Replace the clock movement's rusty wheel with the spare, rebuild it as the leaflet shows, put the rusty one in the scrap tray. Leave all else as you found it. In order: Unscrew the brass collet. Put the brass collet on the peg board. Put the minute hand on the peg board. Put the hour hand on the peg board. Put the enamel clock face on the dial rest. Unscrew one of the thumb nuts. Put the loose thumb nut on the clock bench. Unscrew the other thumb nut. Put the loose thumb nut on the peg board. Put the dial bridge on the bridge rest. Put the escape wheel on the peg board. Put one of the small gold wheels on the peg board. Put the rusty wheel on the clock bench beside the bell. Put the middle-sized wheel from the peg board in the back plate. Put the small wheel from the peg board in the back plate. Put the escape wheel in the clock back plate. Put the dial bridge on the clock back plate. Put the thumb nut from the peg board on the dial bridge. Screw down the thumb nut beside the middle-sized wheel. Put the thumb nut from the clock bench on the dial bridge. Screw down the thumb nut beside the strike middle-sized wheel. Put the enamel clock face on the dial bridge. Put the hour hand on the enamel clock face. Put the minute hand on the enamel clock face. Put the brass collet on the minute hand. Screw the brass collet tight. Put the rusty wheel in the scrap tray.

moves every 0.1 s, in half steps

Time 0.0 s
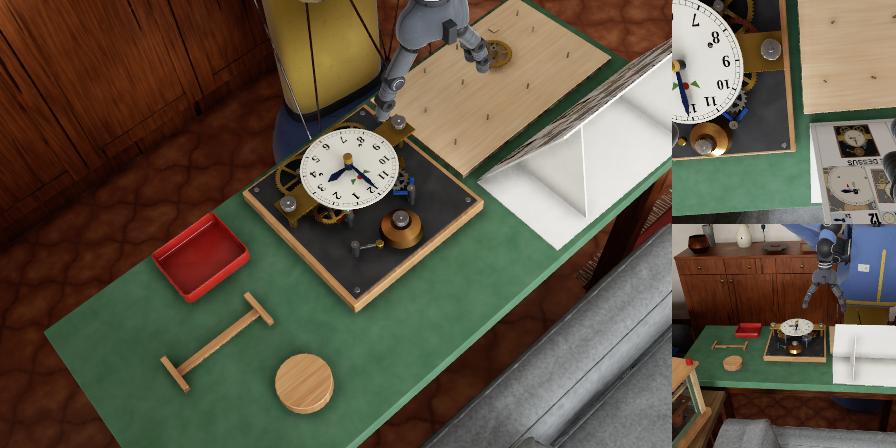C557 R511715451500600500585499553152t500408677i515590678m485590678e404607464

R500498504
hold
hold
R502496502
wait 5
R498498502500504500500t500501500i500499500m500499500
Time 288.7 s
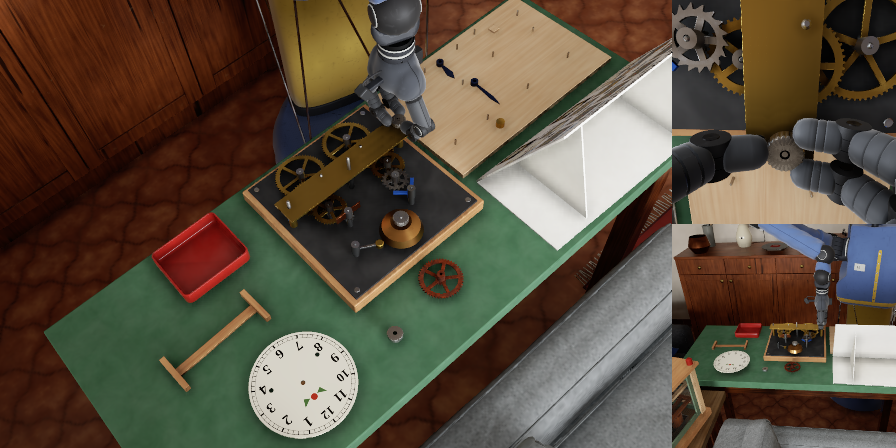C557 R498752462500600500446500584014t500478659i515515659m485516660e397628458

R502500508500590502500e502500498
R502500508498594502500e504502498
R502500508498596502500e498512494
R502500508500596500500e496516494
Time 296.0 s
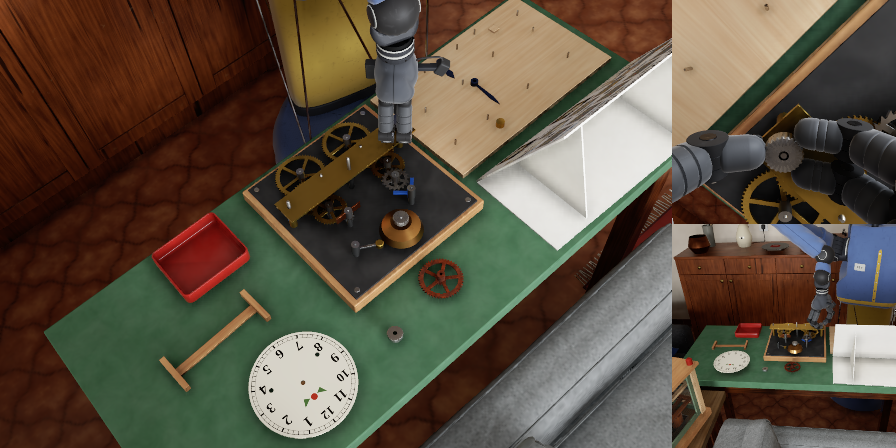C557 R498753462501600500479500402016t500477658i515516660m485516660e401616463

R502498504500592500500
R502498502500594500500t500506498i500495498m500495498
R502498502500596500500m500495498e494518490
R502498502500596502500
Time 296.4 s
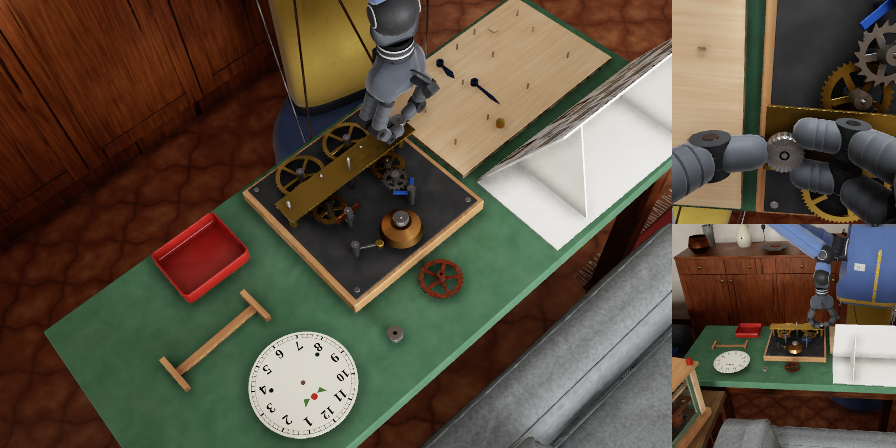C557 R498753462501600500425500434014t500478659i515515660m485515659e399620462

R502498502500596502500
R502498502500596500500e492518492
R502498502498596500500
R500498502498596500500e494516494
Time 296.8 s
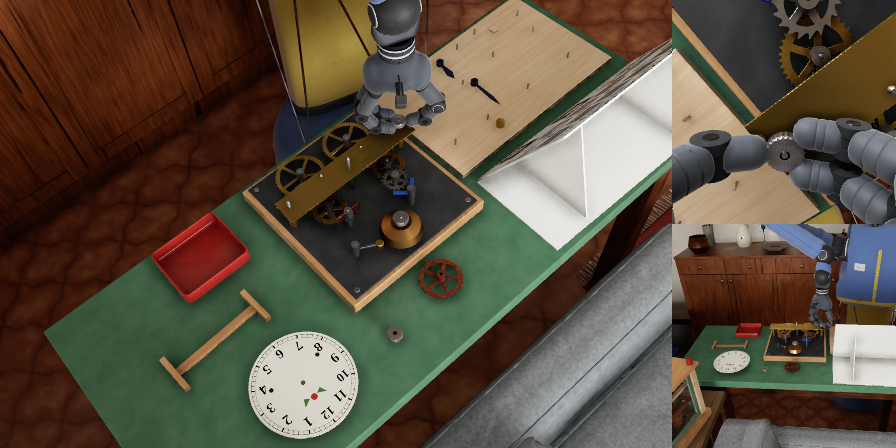C557 R498753462500600499401500511014t500478659i515515660m485515660e399623460

R500498502500594500500
R502498504500594500500
R502498504500596500500e496516492
R500498502500596502500
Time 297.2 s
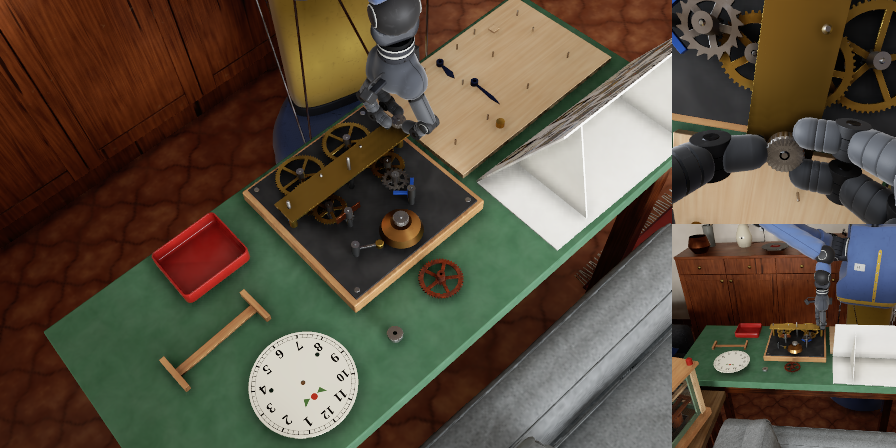C557 R498753462500600500434500575014t500478659i515515660m485515659e397626458

R502498504500596502500e496516492
R502498504500596500500
R500498504500596500500e492516494
R500498504500594500500e500500500
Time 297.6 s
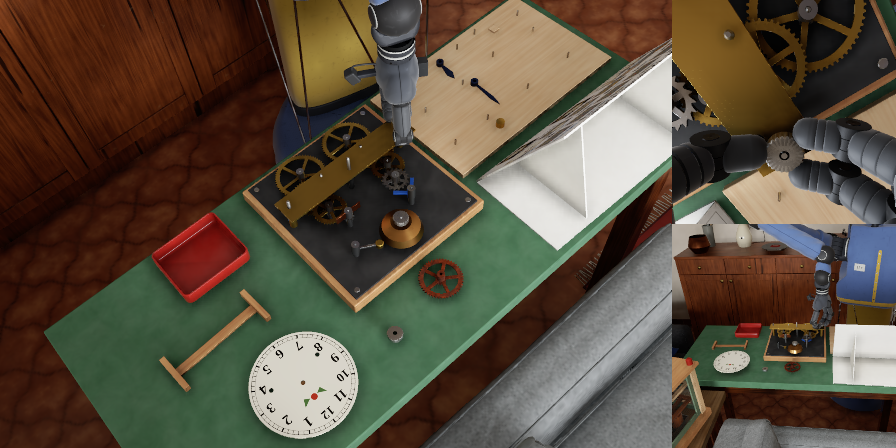C557 R498753462500600500493500600014t500478659i515515660m485514659e397629457

R502496504500590500500e500496502
R502496504500588500500
R500498504500590500500e494516494
R502498504500594502500
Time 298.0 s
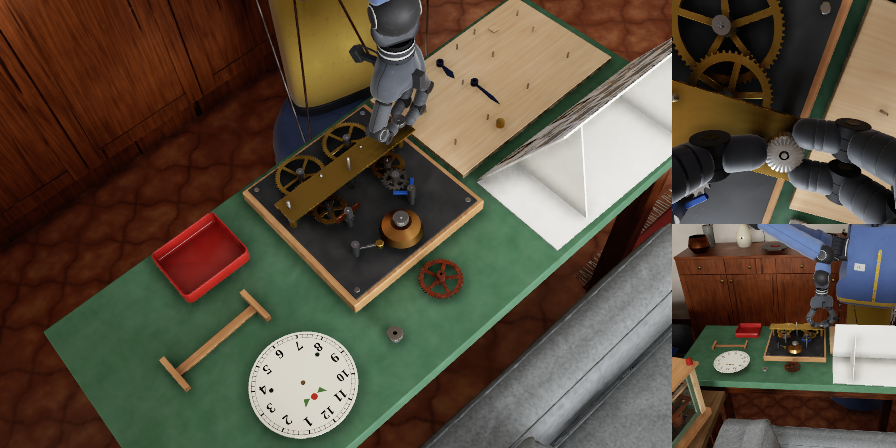C557 R498753462500600500558500581014t500478659i515515660m485514659e396629457

R502496504500594502500
R502498504500592500500e490518494
R502498504498592500500
R502496504498592500500e492514496
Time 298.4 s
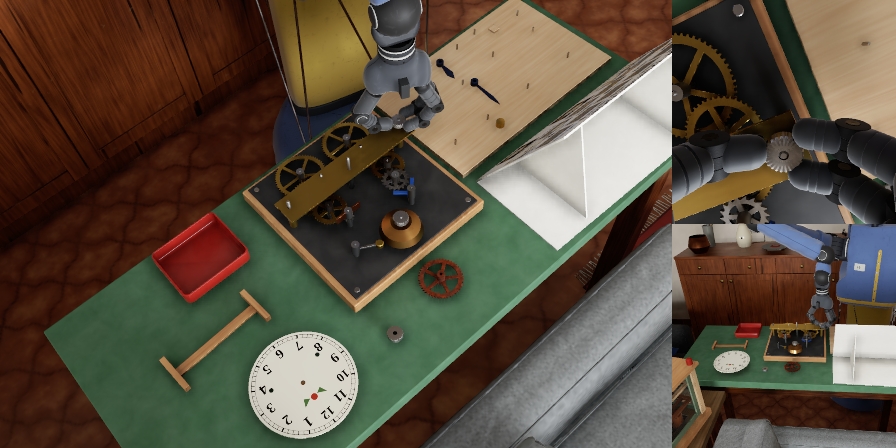C557 R498753462500600500597500522014t500478659i515515660m485514659e396632455

R502496504500592500500
R502496504500590500500e492516494
R502498504500590500500
R502498504500592500500e494514496
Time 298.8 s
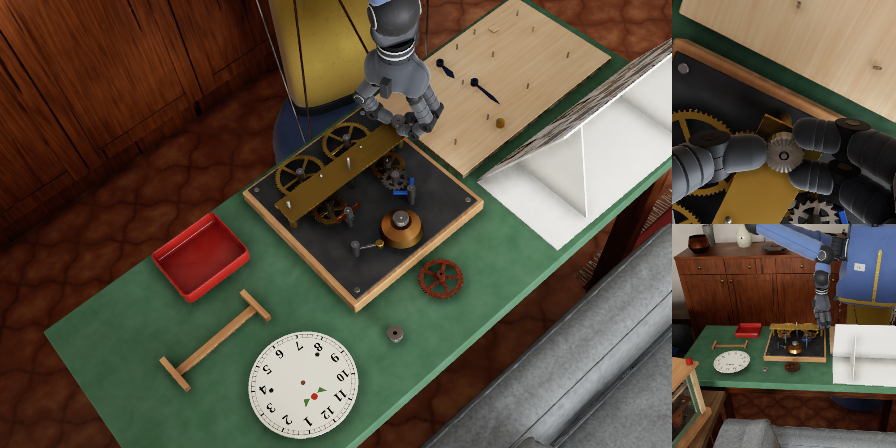C557 R498753462500600501584500446014t500478659i515515660m485514659e395635454

R502496504500592500500t500506497i500496499m500497499
R504496504498566500500
R502498504498528500500
R502498504500506500500
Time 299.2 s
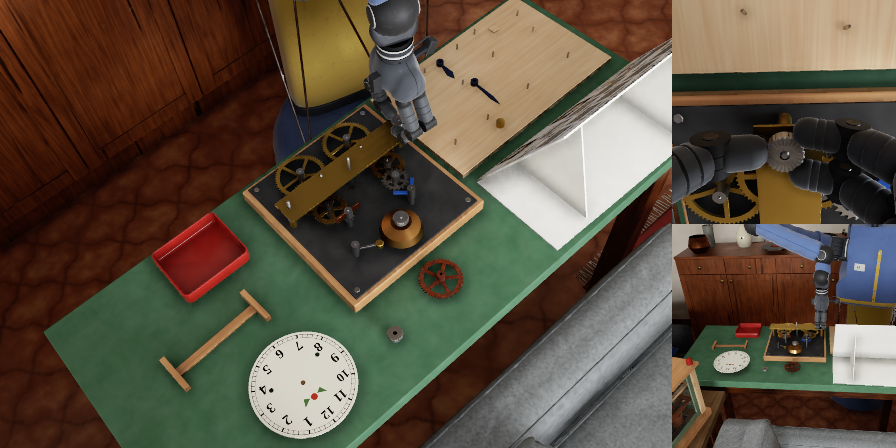C557 R497753462501600500557500418014t500478659i515515660m485515660e394637454

hold
R502498502500500500500
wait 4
R502498502500500500500
hold
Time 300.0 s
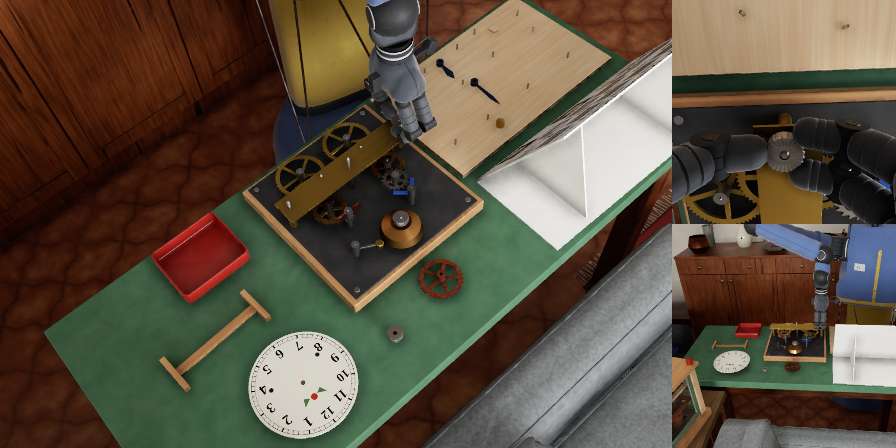C557 R497753462501600501556500417014t500478659i515515660m485515660e394637454

hold
hold
R502498502500496502500t500504498i500497499m500498499
R504496504500492502500t500501500i500499500m500499500
R504496504498490500500t500499500i500501500m500501500
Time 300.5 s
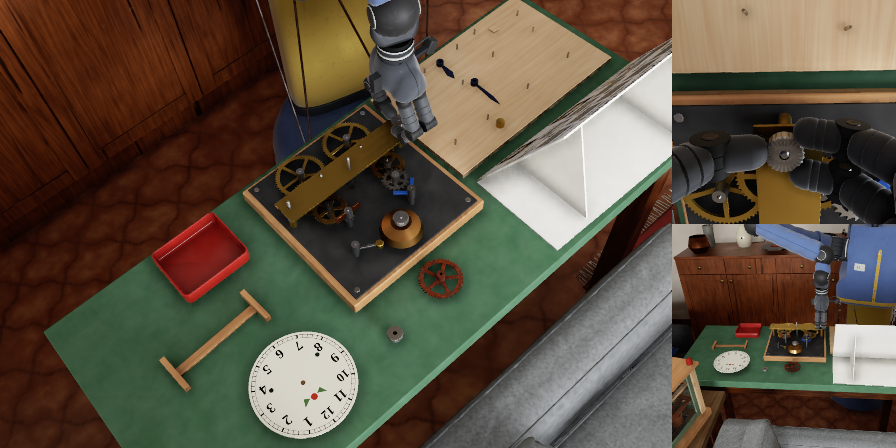C557 R498753462500600501559500419015t500478659i515515661m485515660e394637454

R502498502498484500500t500498500i500503500m500503500
R502498504500454500500t500497500i500504500m500504500
R502498504500424500500t500495500i500507500m500508500e502492504
R502498502500410500500t500495500i500507500m500508500
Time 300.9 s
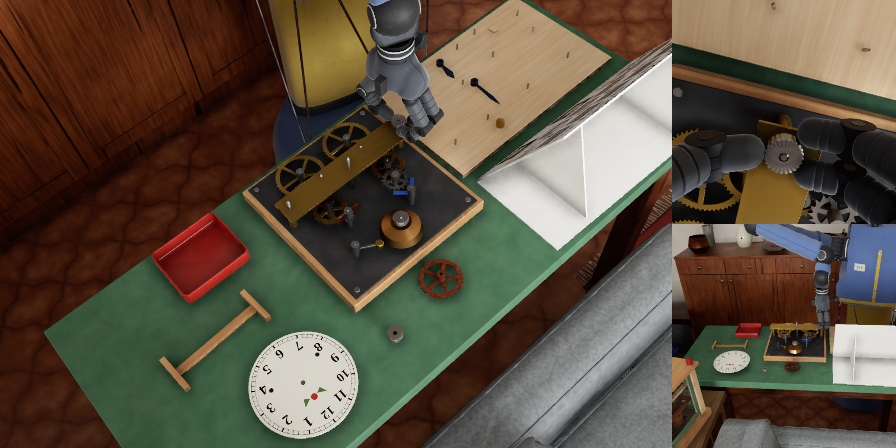C557 R498753462501600500582500443022t500475659i515519660m485519660e395636454

R502498502500408500500t500495500m500506500
R500498502500408500500t500501500m500502500e502490504
R500496502500408500500t500502500
R502496502500410500500t500503500i500500499e502490504
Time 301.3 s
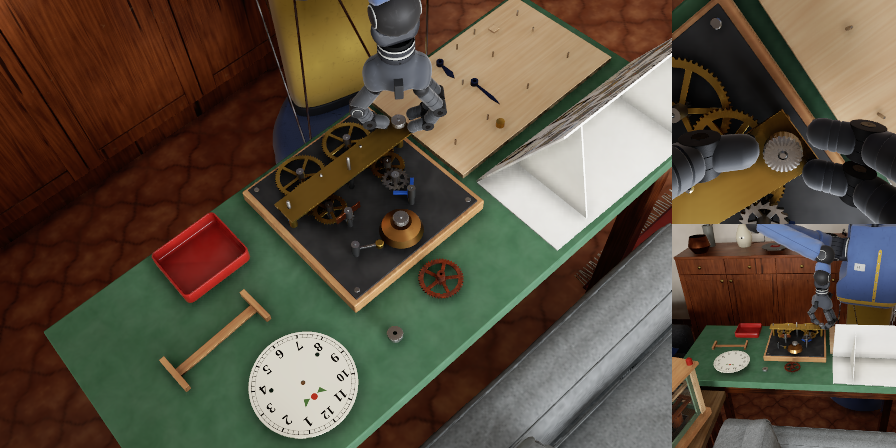C557 R498753462500600501600500502030t500472659i515524661m485524660e395633455

R500498502500410500500t500502500
R500498502500408500500e502490504
R502498502500408500500
R502496504500408500500e502490504
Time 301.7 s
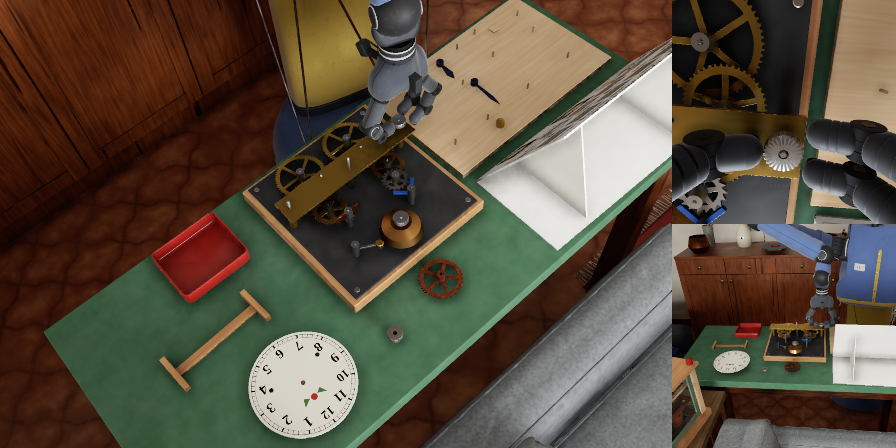C557 R498753462500600501575500566027t500474659i515524660m485524660e397630456

R500498504500408500500
R500498502498410500500e500490506
R502496502500410500500
R502496502500408500500e502492504
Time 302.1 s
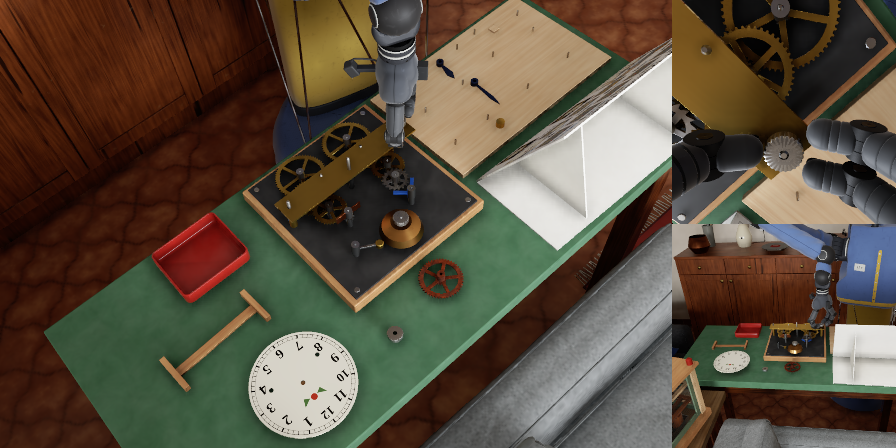C557 R498752462499600500505500600027t500474659i515524660m485524660e398628458

R500498502500408500500e500488506
R500498502500408500500
R502498504500408498500e500490506
R502498502500410498500
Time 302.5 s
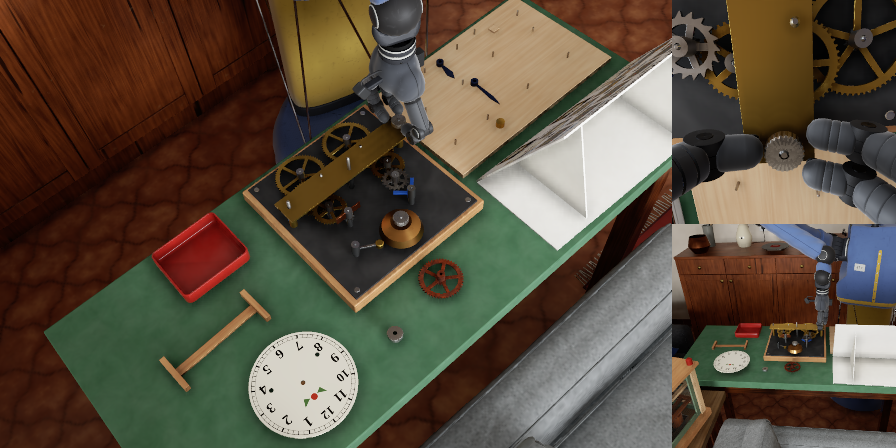C557 R498753462500600500438500579027t500474659i515524660m485524660e398624459

R500496502500410500500
R500498502500408500500e502490506
R502498502500408500500
R502496504500408500500
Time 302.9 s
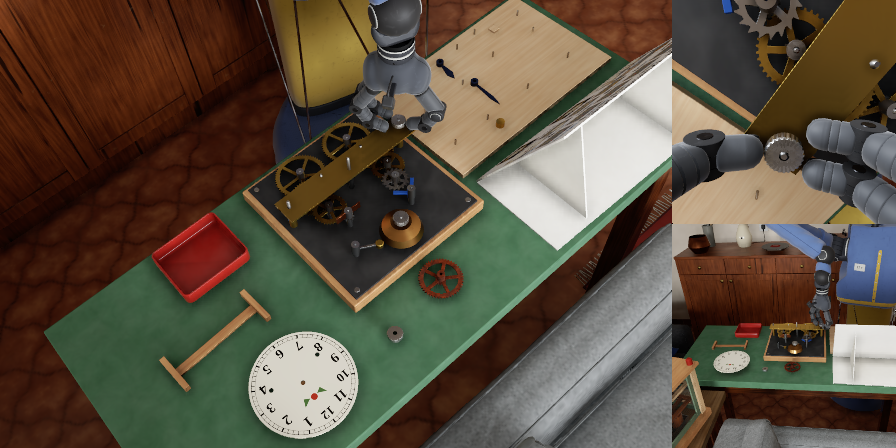C557 R498753462500600500402500520027t500474659i515524660m485524660e399621461

R502496504500408500500e500490504
R500498502500408500500
R500498502500410500500e502488506
R500498502500410498500
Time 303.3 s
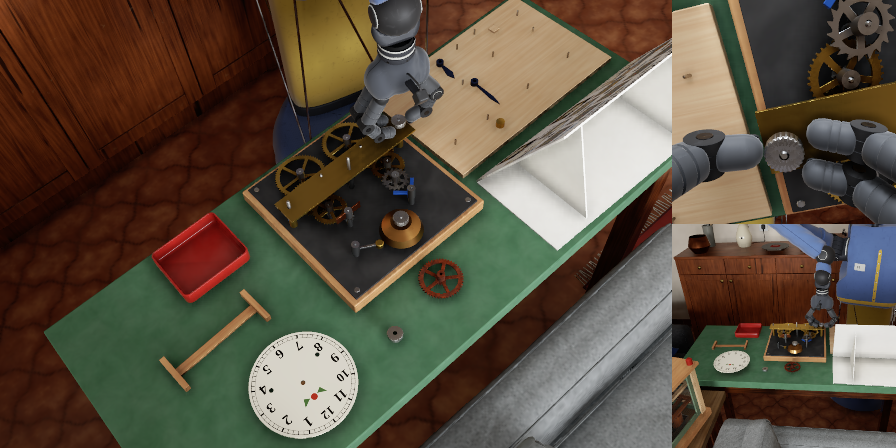C557 R498753462500600500413500452027t500474659i515524660m485524660e400618462

R502496502500408498500e500488508
R500496502500408500500
R502496502500408500500
R500498502500408500500e504490506
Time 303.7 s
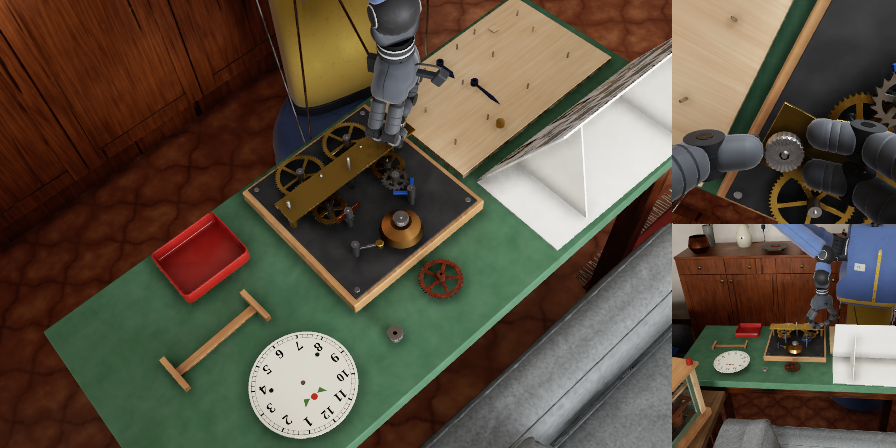C557 R498753462500600500465500406027t500474659i515524660m485524660e401615464

R500498502500412500500
R502496504500442500500
R502498504500478500500
hold
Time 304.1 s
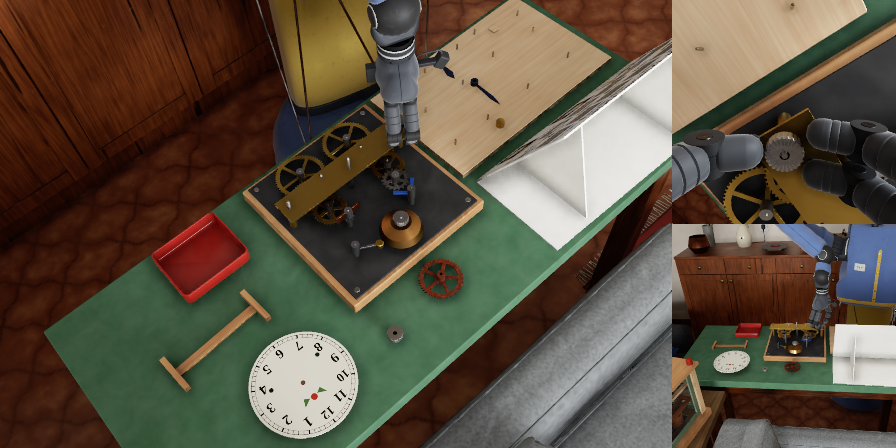C557 R498753462500600500509500400027t500474659i515524660m485524660e402613465

hold
R500498502500502500500t500502500i500498500m500498500
R500496502500504500500t500505500i500495500m500495500
R502496502500506500500
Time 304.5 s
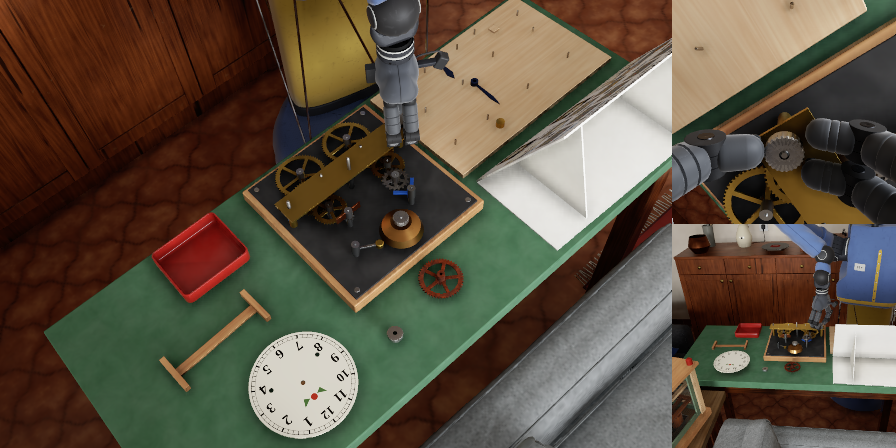C557 R498753462500600500508500400024t500476659i515523660m485522660e402614465

R502498502500506500500t500501500i500495500m500495500
R502498502498506500500t500498499i500495500m500495500
R502498502498506500500i500495500m500495500
R502498502500504500500i500495500m500495500
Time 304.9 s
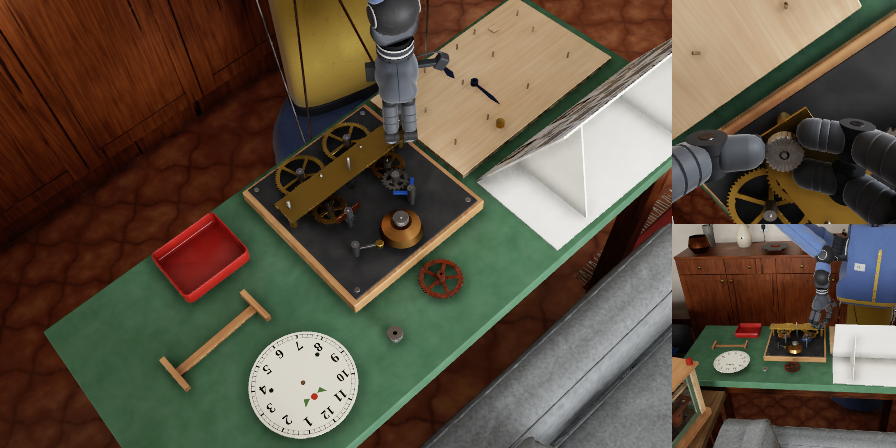C557 R498753462501600500503500400019t500476659i515517660m485517660e402614465

R502498502500510500500t500501500i500501500m500499500
R502498504500542500500t500503499i500500499m500499499e483538479
R502498504500576500500t500506498i500498498m500498498
R500498502500590500500t500506497i500496498m500495497
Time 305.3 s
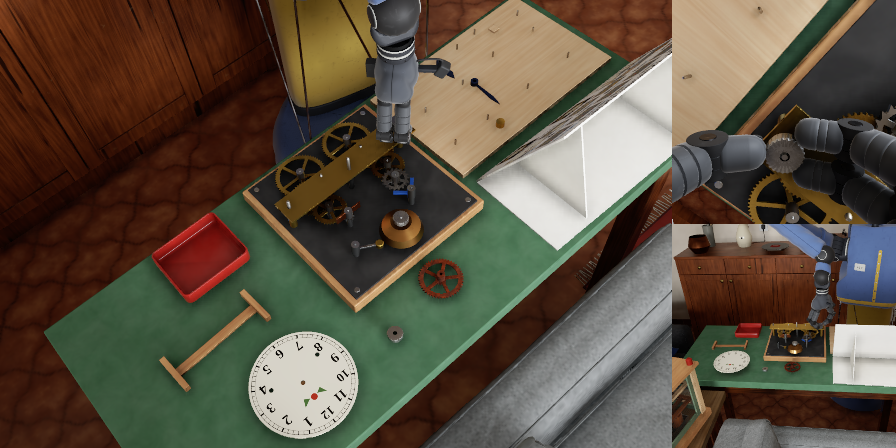C557 R498753462501600500472500404017t500477658i515516659m485516660e399619462

R500496504500592502500t500505498
R502496504500592502500t500506498i500496499e494518490
R502498502500592500500
R502496502498590500500e492514494
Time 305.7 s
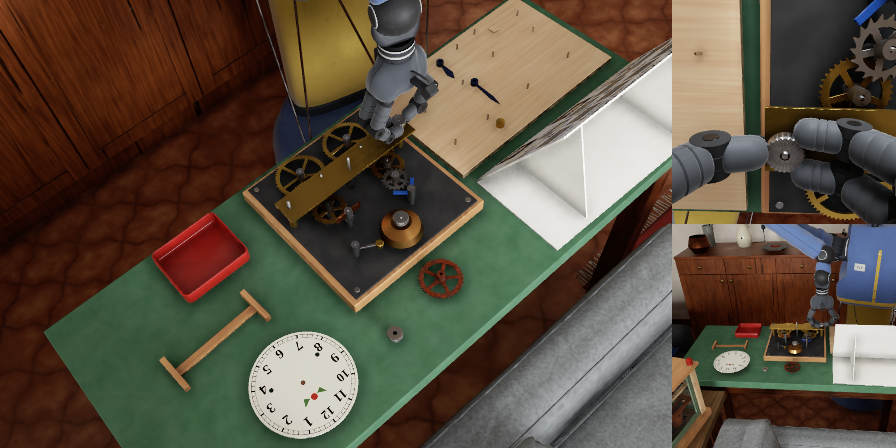C557 R498753462500600500421500438015t500478658i515516659m485516660e398623460

R500496502498590500500m500495498
R502498504500592500500e496516492
R502498504500594500500
R500496504500594502500
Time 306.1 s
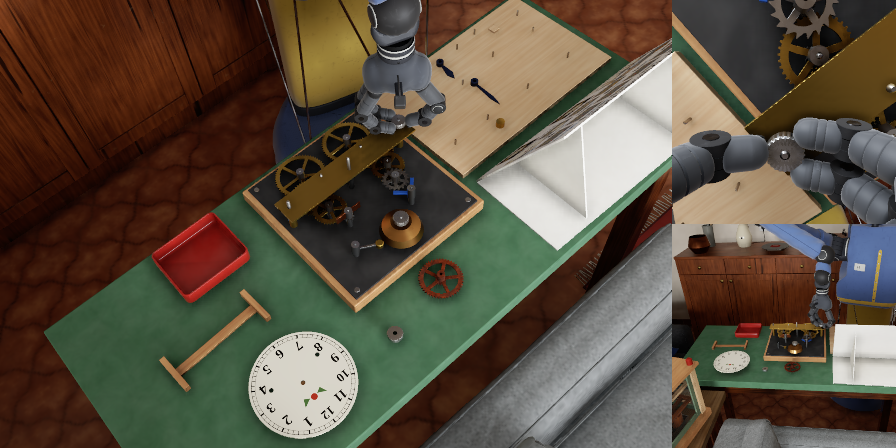C557 R498753462500600500401500513015t500478658i515515660m485516660e397626459

R500498504500596502500e496516492
R502498504500596500500
R502496504500594500500e494514494
R502498502500590500500
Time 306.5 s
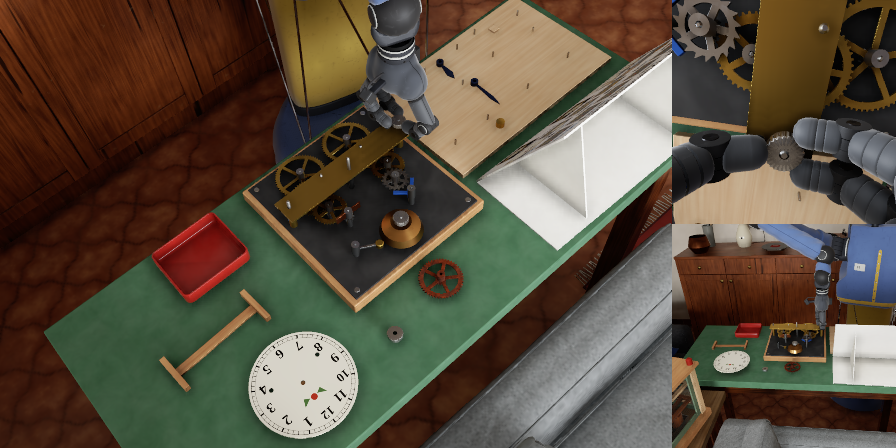C557 R498753462500600500429500570014t500478658i515515660m485515660e397629457

R502498504498588502500e502498500
R502496504500590502500e502496502
R502496504500594500500
R502498502500596500500m500497499e492516494
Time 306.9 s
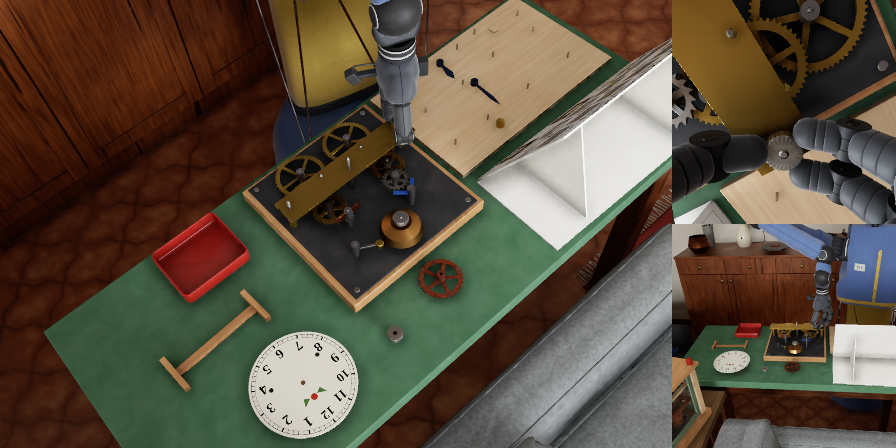C557 R498753462500600500500500600014t500478658i515515660m485515660e397629457

R502498502500596500500
R502496504498596500500e494516494
R502498504498596502500
R502498504500594502500e496518492
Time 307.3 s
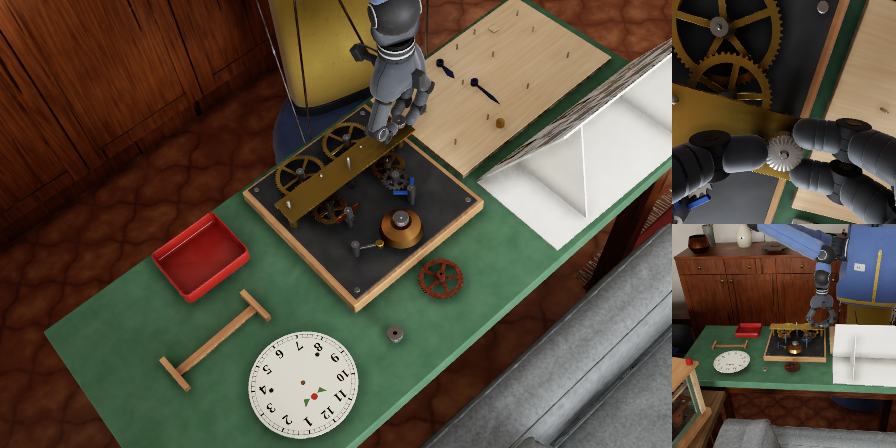C557 R498753462500600500567500574015t500478658i515515660m485515660e396632456

R502498504500592500500
R502498502500592500500e492516494
R502498502500592500500
R502498504500592500500e494514496
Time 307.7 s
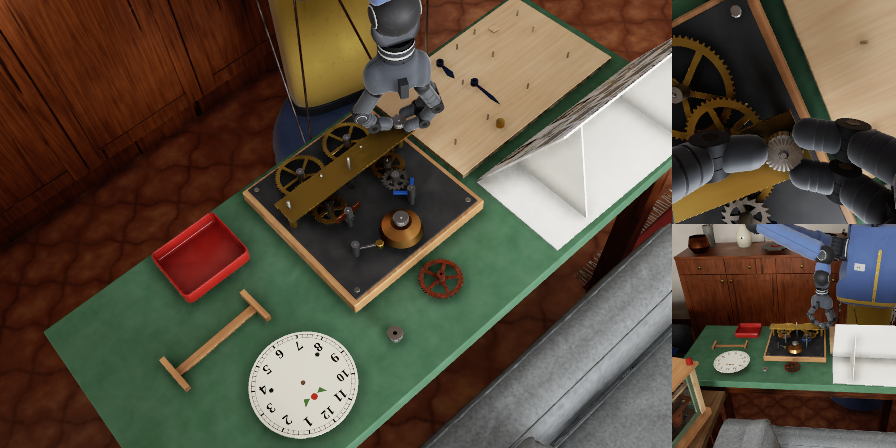C557 R498753462500600501598500521015t500478658i515515660m485515660e395635454

R502498504500592500500
R502496504500592500500
R502496502500592502500e496516494
R502498502500590502500
